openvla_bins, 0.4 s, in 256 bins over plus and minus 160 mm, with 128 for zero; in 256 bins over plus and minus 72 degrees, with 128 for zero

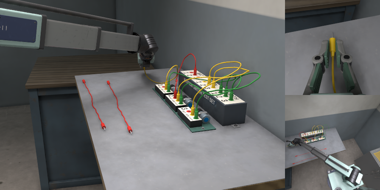R 7 -144 1589, -7 29 96, 100 -3 9, 11. Base. Camera 478, 0 -94 -35

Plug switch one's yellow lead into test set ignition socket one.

149 67 76 103 110 115 14 128 128 128
